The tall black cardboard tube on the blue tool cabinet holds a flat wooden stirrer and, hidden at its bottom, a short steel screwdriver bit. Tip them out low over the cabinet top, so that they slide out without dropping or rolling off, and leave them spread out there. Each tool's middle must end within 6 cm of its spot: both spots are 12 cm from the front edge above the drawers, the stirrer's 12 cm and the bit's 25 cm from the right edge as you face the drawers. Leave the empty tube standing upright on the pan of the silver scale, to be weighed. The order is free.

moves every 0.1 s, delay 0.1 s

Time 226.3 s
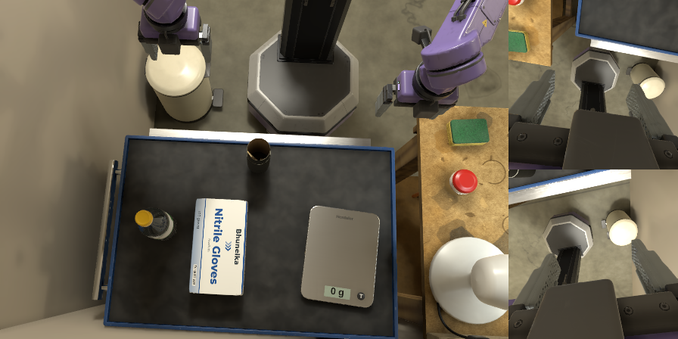C578 R461702351500600500400500505094e430681422 L571708325500600500400500505094e609657400

hold
R503502496498498499500
R507505488496495497500
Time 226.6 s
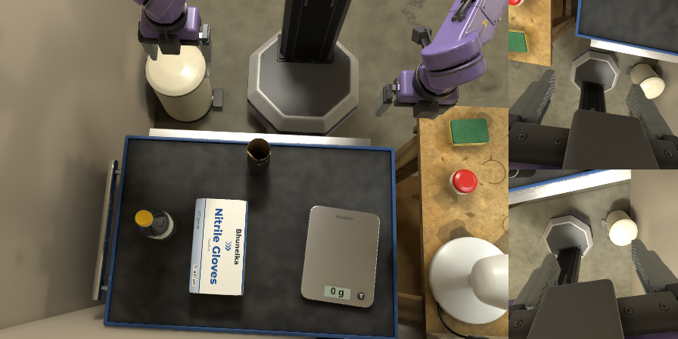C578 R461702351500600500400500505094e430681422 L571708325500600500400500505094e609657400

R512510478493491495500
R517515469489488493500
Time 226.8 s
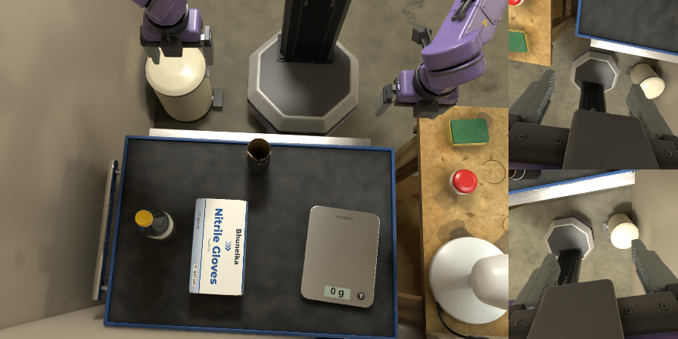C578 R462702350501600498400501502094e430682421 L571708325500600500400500505094e609657400

R520518465487486492500
R521519464486485491500
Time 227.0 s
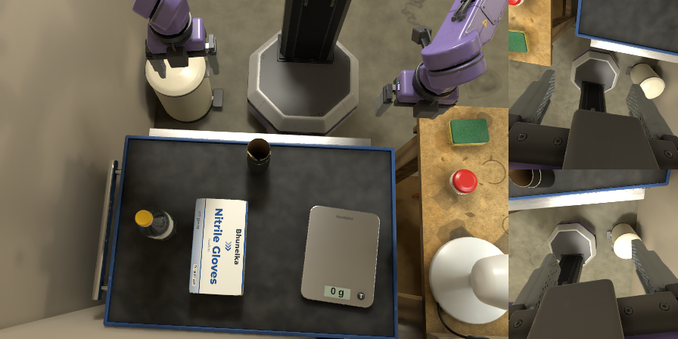C578 R466706343507599491400506493094e430684418 L571708325500600500400500505094e609657400

R521519465486484491500
R520519466485484491500
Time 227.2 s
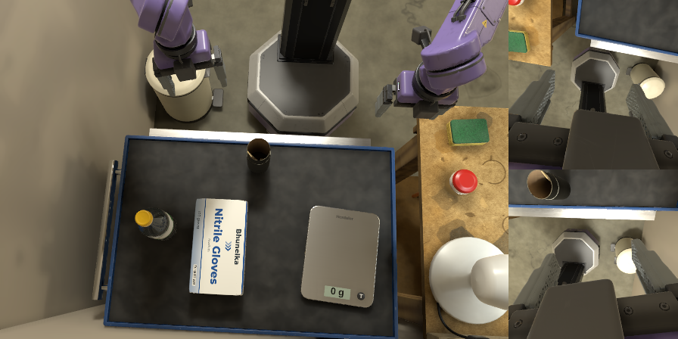C578 R470709337514598484402511482094e429688416 L571708325500600500400500505094e609657400

R520520469485484491500
R518521471485484491500
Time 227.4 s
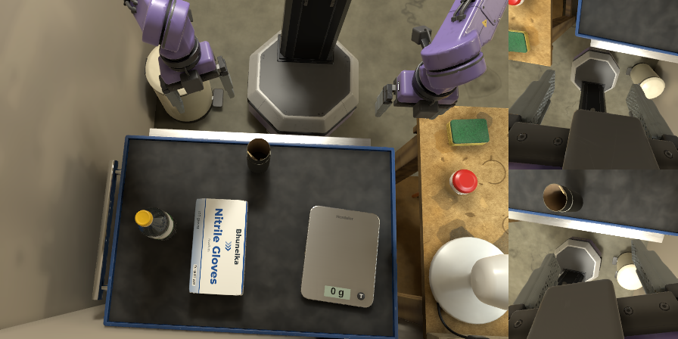C578 R473712332519596479404513474094e428691414 L571708325500600500400500505094e609657400

R516522475485484491500
R515522477485484490500
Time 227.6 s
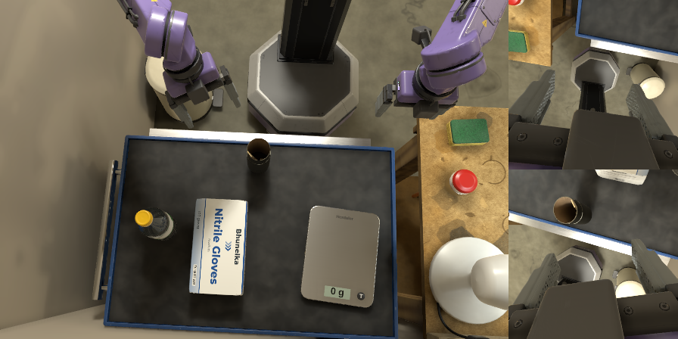C578 R477716325529591471410516461094e427694412 L571708325500600500400500505094e609657400

R513523481486484490500
R512524485486484491500
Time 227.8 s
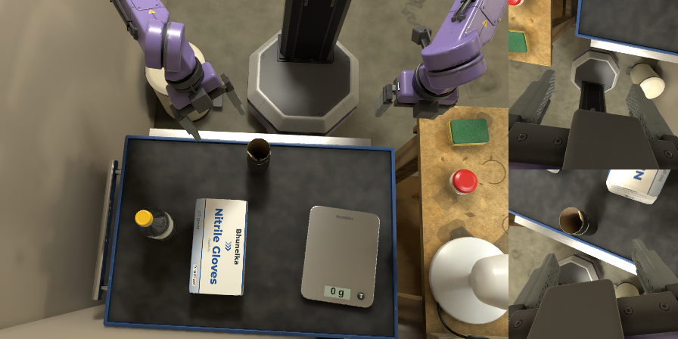C578 R480721321537586466415517450094e426698412 L571708325500600500400500505094e609657400

R511525488485485491500
R510526491485485491500
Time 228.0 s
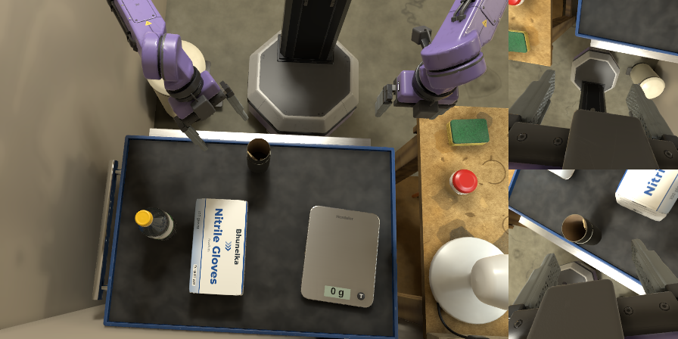C578 R482725319546581464422517440094e425702413 L571708325500600500400500505094e609657400

R507527495486484491500
R505527498486484491500
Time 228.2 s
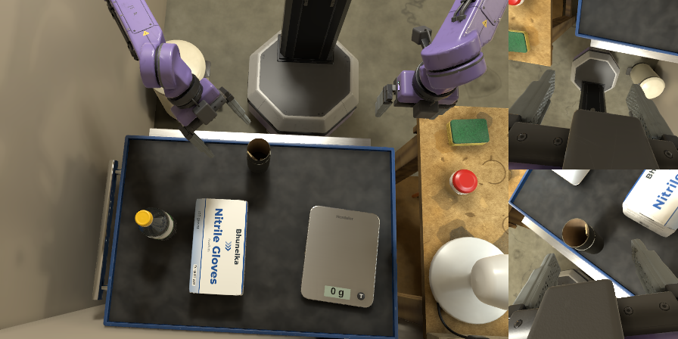C578 R484730317554575461429516432094e423706414 L571708325500600500400500505094e609657400

R504528500486484491500
R504529503486485491500
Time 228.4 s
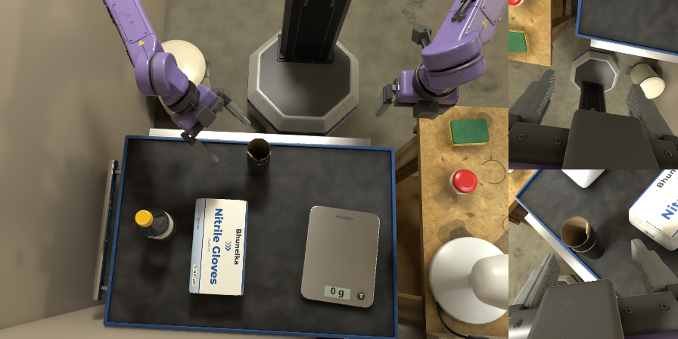C578 R484735317562568461437513423094e422709415 L571708325500600500400500505094e609657400

R503529505486485491500
R502529507486485491500
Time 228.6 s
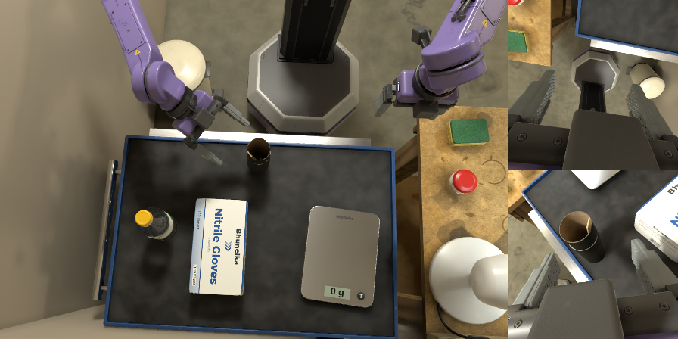C578 R485740317569561462446510417094e421713417 L571708325500600500400500505094e609657400

R501526506488486492500
R501522506490488494500
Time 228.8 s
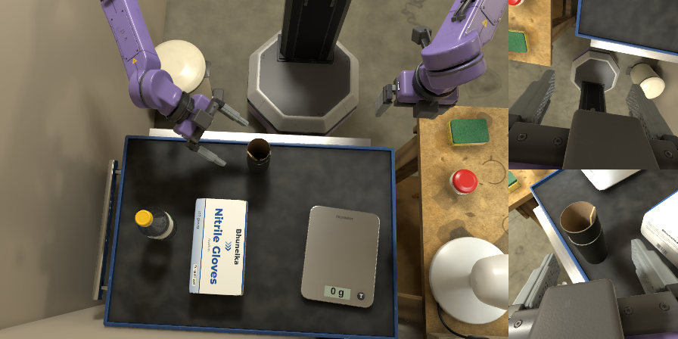C578 R486745319576554464454505411094e420716419 L571708325500600500400500505094e609657400

R500514504493492496500
R500507502
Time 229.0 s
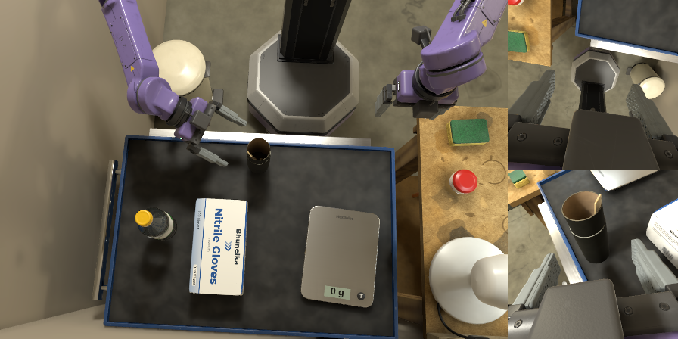C578 R486749319581549466461501408094e420718419 L571708325500600500400500505094e609657400

R500502501
hold
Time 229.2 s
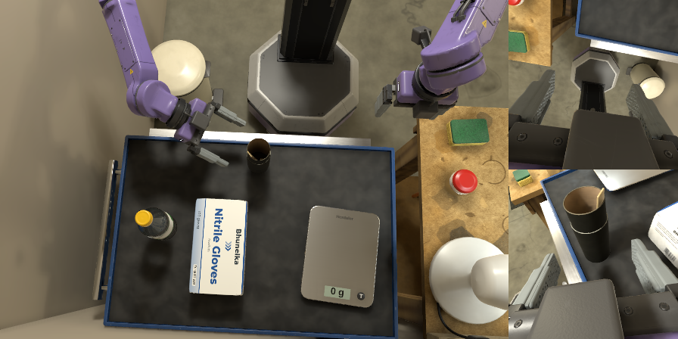C578 R485750320582547467463500407094e420719419 L571708325500600500400500505094e609657400

hold
R502500499500500500477
R508504497
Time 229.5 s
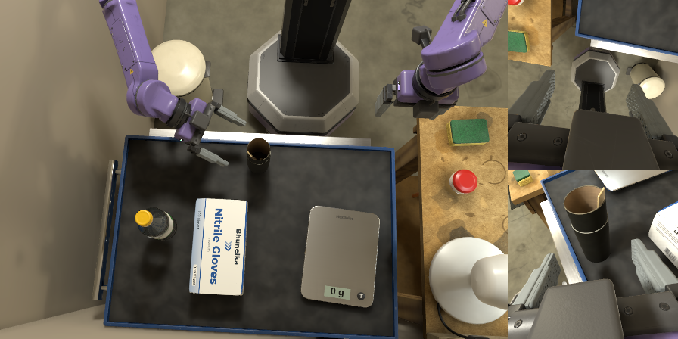C578 R486750320582547467463500407094e420719419 L571708325500600500400500505094e609657400

R517509494
R527515490
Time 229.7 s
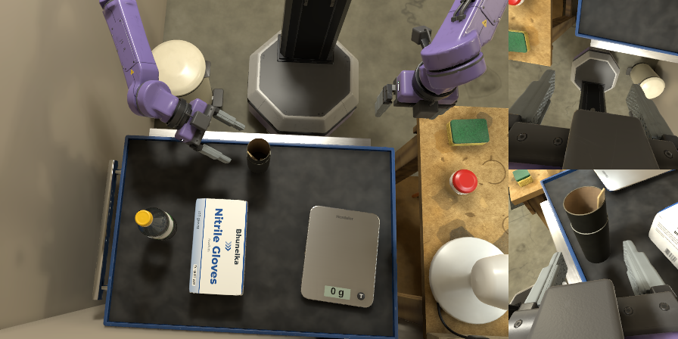C578 R486751319582547467463500407071e420719419 L571708325500600500400500505094e609657400

R533518487
R533519487
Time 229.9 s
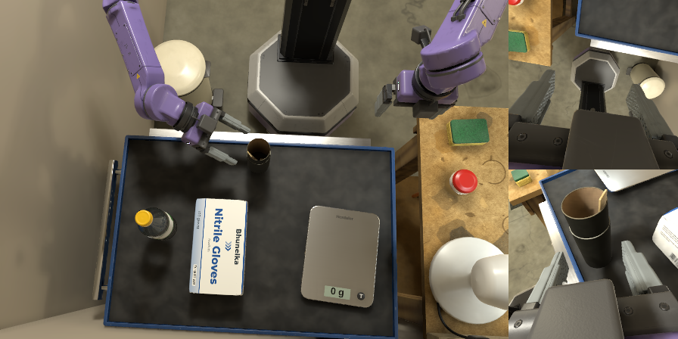C578 R491753318582547467463500407071e421719416 L571708325500600500400500505094e609657400

R529517488
R521512491
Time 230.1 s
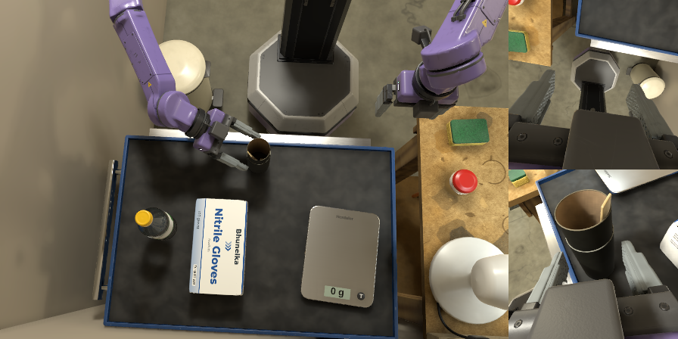C578 R497757315582547467463500407071e423720411 L571708325500600500400500505094e609657400

R514508494
R507504497
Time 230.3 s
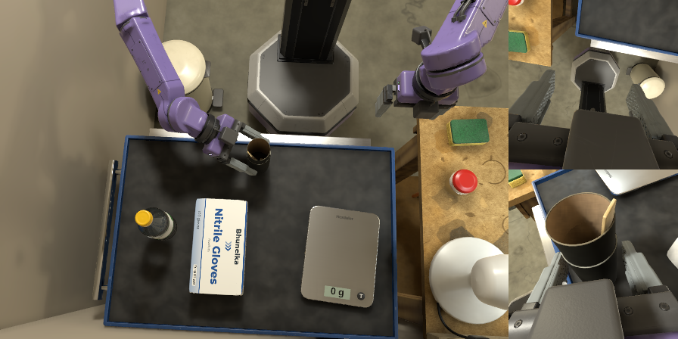C578 R502760313582547467463500407071e424721408 L571708325500600500400500505094e609657400

hold
hold
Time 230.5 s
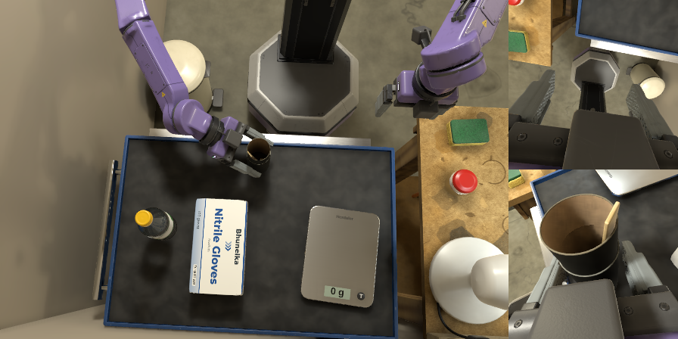C578 R503761313582547467463500407071e425721407 L571708325500600500400500505094e609657400

hold
R500500501500500500496
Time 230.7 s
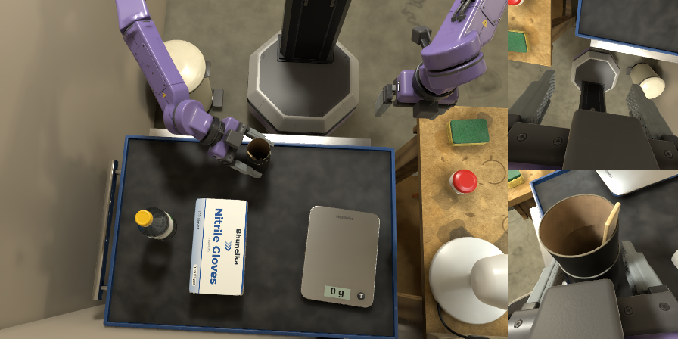C578 R503761313582547467463500407071e425721407 L571708325500600500400500505094e609657400

hold
R500500500500500500496
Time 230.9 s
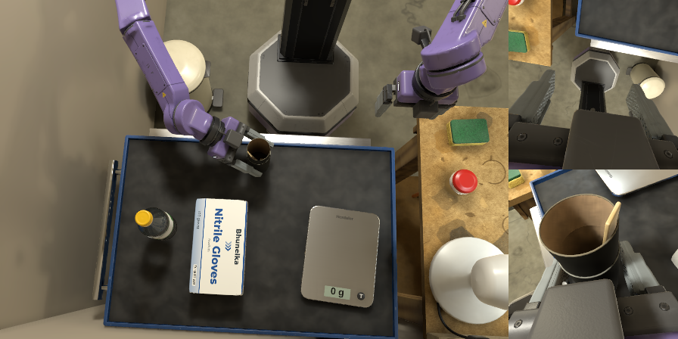C578 R503761313582547467463500407067e425721407 L571708325500600500400500505094e609657400

hold
R500500500500500500496
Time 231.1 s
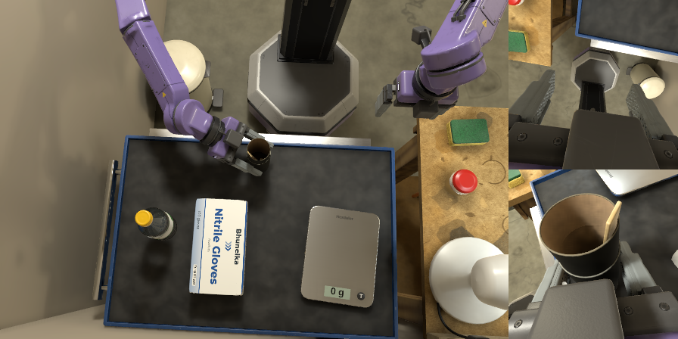C578 R503761313582547467463500407063e425721407 L571708325500600500400500505094e609657400

hold
R500500500500500500496
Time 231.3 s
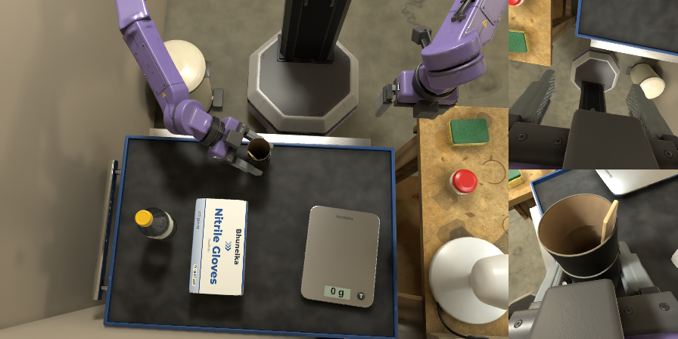C578 R503761313582547467463500407059e425721407 L571708325500600500400500505094e609657400

hold
R500496500500500500496
R498490500500500501500
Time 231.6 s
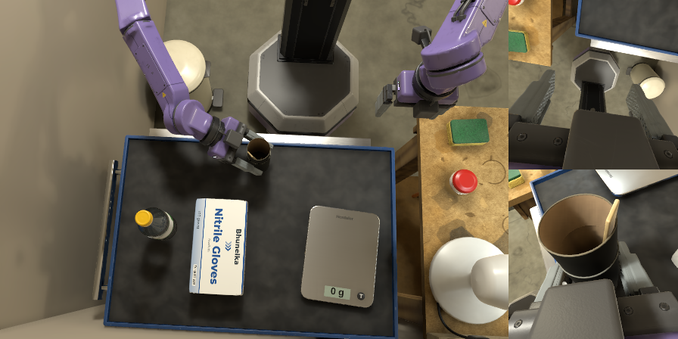C578 R503761313582547467463500407058e425721407 L571708325500600500400500505094e609657400

R493485501500501504505
R486484501499502508500
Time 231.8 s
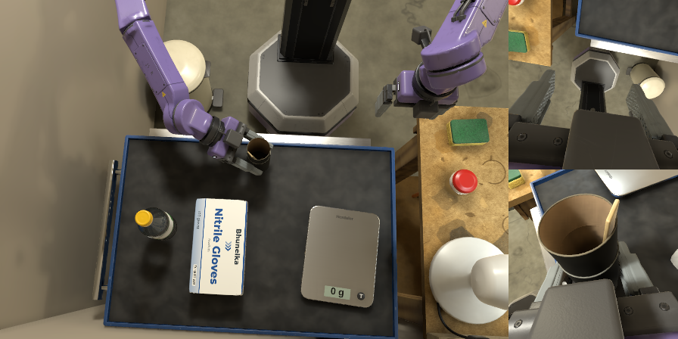C578 R503759313582547467463500407058e425721407 L571708325500600500400500505094e609657400

R480487502498503514500
R474492501497504518500
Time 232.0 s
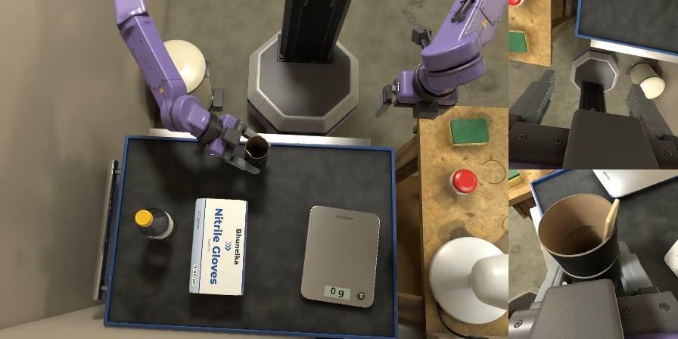C578 R501757313579550466462498408058e424718408 L571708325500600500400500505094e609657400

R470496501497504520500
R469498500497504521500
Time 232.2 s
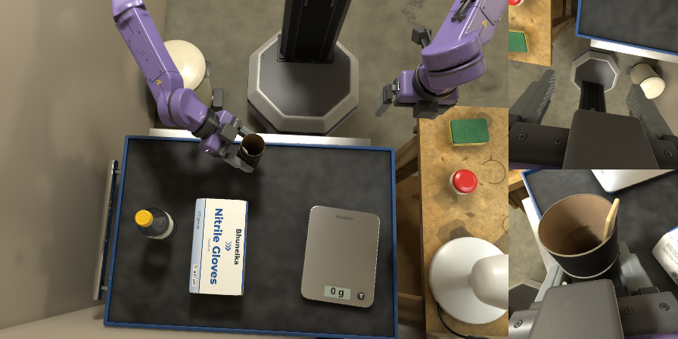C578 R497755313573558463460492409058e423716410 L571708325500600500400500505094e609657400

R468499500498504521500
R468499499497505521500
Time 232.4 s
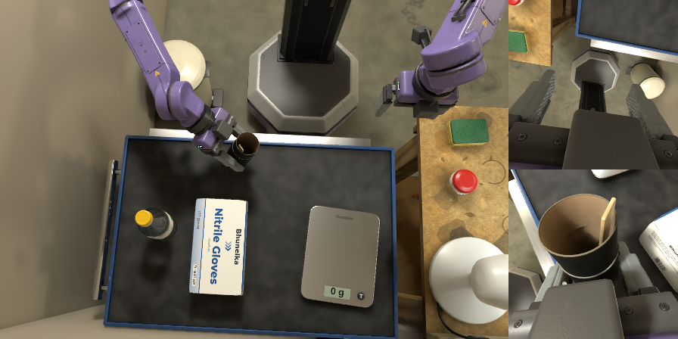C578 R491754313564566460459485410058e423713412 L571708325500600500400500505094e609657400

R468500498497505521500
R468500497497505521500
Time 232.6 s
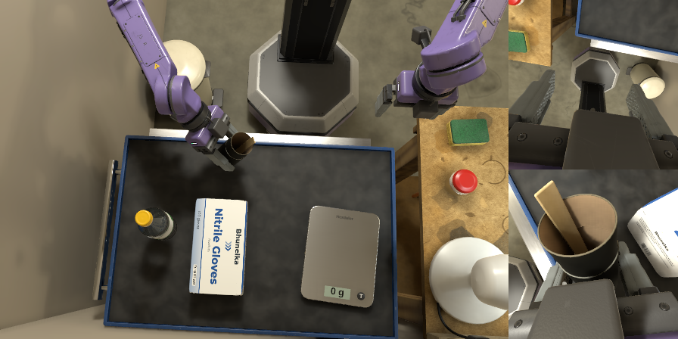C578 R485754313553573457459478411058e422711414 L571708325500600500400500505094e609657400

R467501496498504521500e500495502
R467502496497504521500
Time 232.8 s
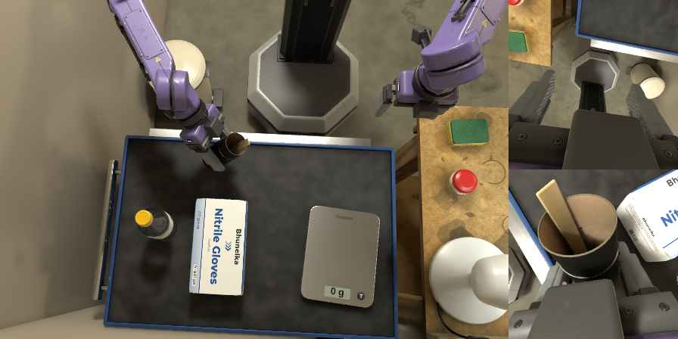C578 R479754312542578454460471413058e422710415 L571708325500600500400500505094e609657400

R467504495497504521500
R467504494497505521500
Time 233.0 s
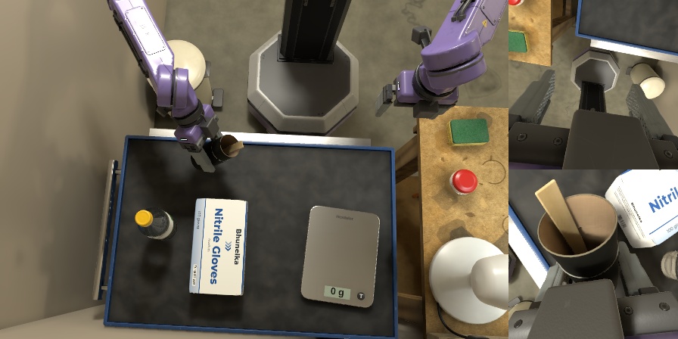C578 R473755312531582452462464415058e422709415 L571708325500600500400500505094e609657400

R467504493497505521500
R467505492497505521500
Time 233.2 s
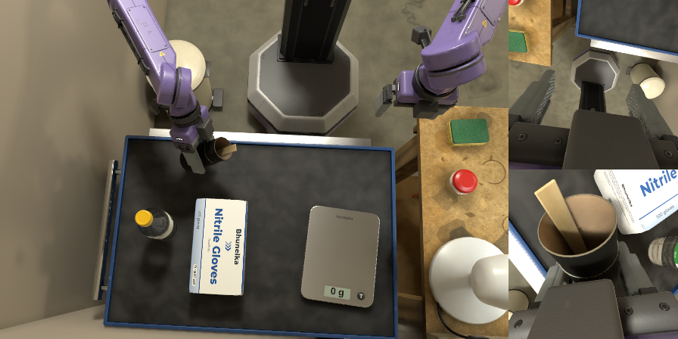C578 R467755311518584449465457417058e422708415 L571708325500600500400500505094e609657400

R468506490497505521500
R468507489497505521500
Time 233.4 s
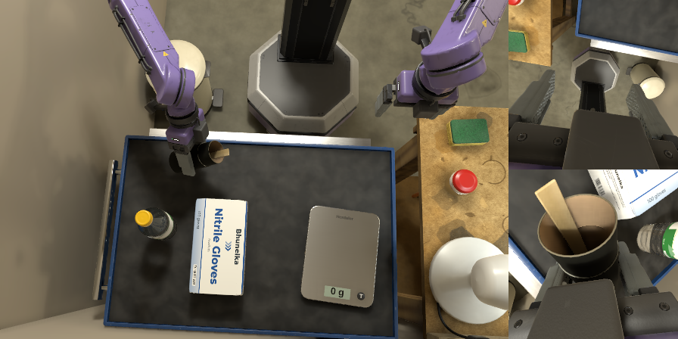C578 R461756309505585447468451419058e423707414 L571708325500600500400500505094e609657400

R467508489497504521500
R467509489497504521500
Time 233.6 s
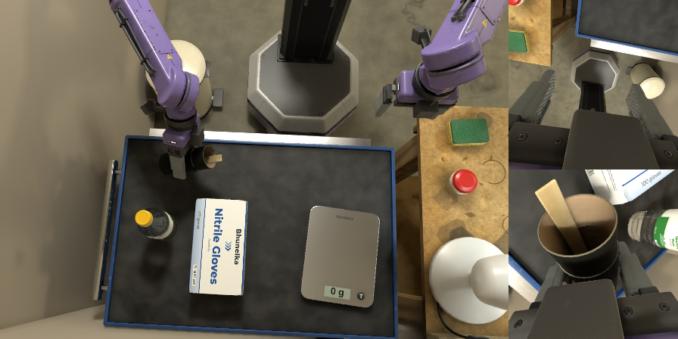C578 R455757307493584445472446421058e423706413 L571708325500600500400500505094e609657400

R467509489497504521500
R468509488497505521500
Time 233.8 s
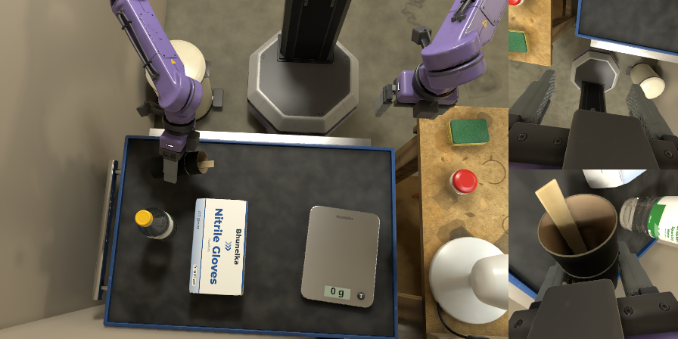C578 R448759305481581444478441422058e424705411 L571708325500600500400500505094e609657400

R471508489498504519500
R476506491498503516500
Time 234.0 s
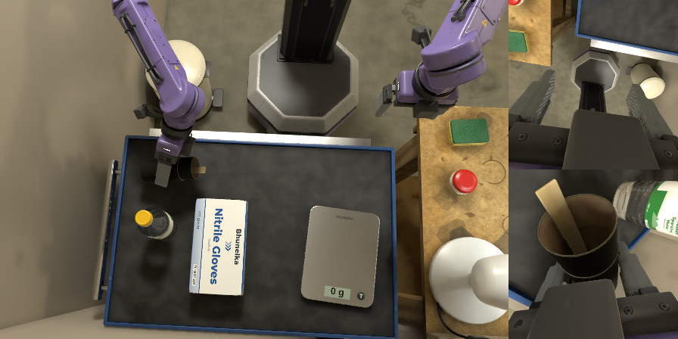C578 R442761303469576443484437424058e425705409 L571708325500600500400500505094e609657400

R484504494499502511500
hold
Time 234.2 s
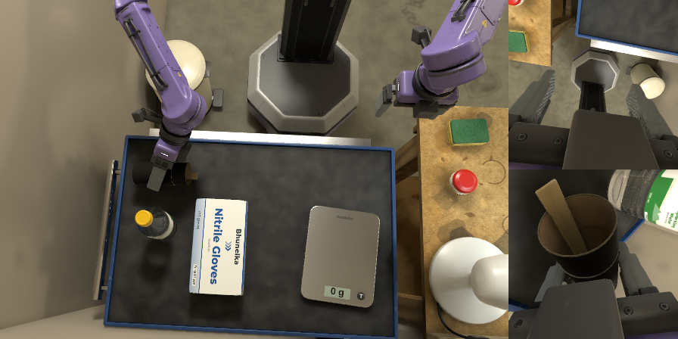C578 R438762301459572443489435425058e427704407 L571708325500600500400500505094e609657400

hold
hold
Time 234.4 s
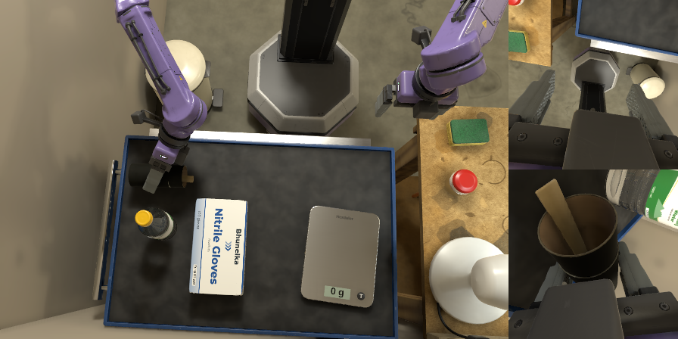C578 R436762300456569443491434426058e427704406 L571708325500600500400500505094e609657400

R500500500
R500500500
R500500500500500502500
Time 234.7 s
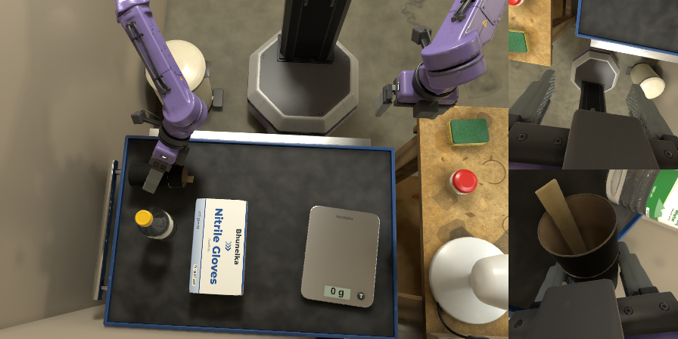C578 R435762300455569443492434426058e427704406 L571708325500600500400500505094e609657400

R501499500500500506500
R503498500500500512500
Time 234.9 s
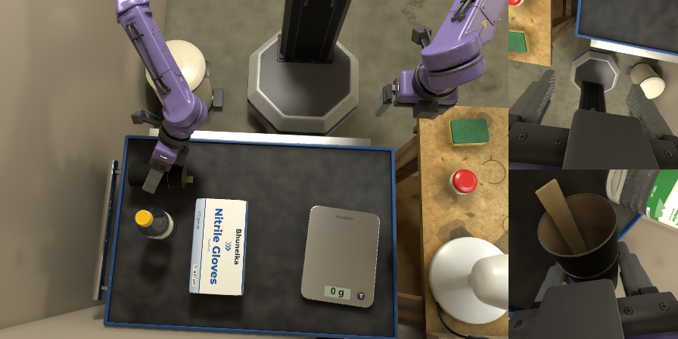C578 R435763300454569443492434426058e428704406 L571708325500600500400500505094e609657400

R504498500500500517500
R505498500501500519500
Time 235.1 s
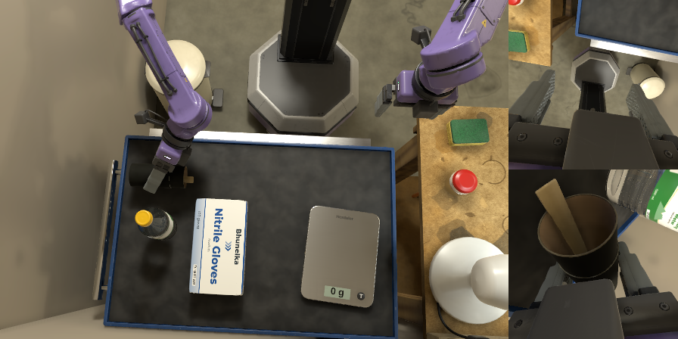C578 R436762300449565443498433426058e429703404 L571708325500600500400500505094e609657400

R505497500501500519500
R504497500501501517500
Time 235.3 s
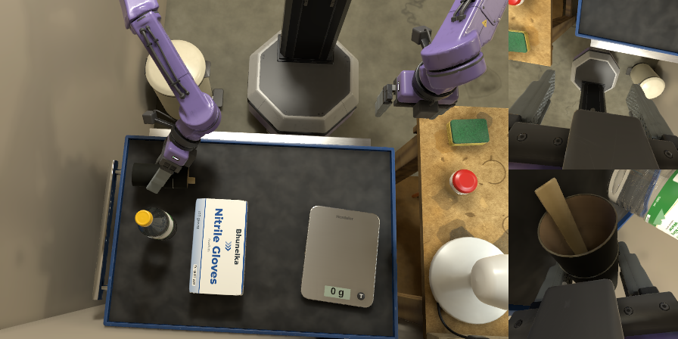C578 R437762300442558443506434425058e431702401 L571708325500600500400500505094e609657400

R504497500500501514500
R503497500500500511500
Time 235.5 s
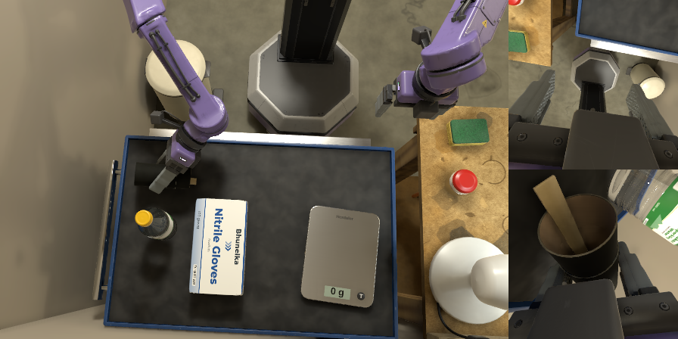C578 R437761300436552444513435425058e434700398 L571708325500600500400500505094e609657400

R503497500500500509500
R502497500501500507500
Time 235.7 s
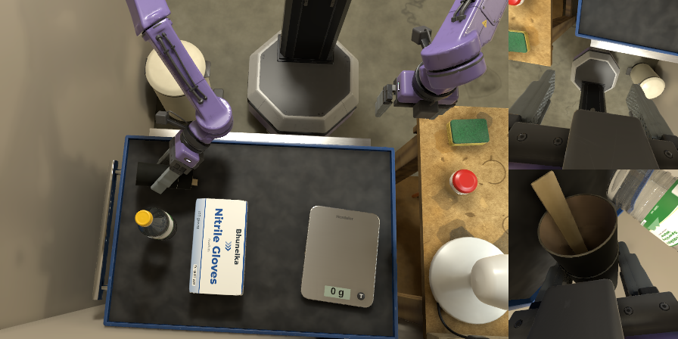C578 R438761300432547444517436425058e436699396 L571708325500600500400500505094e609657400

R503497500501500506500
R502497500501500506500
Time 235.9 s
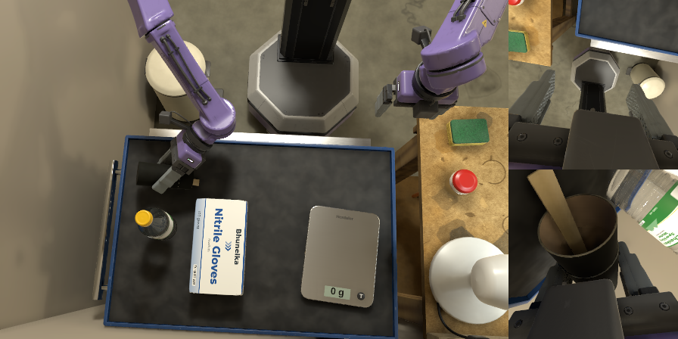C578 R438760300430545444520437425058e438698395 L571708325500600500400500505094e609657400

R503497501500500506500
R503496500500500506500
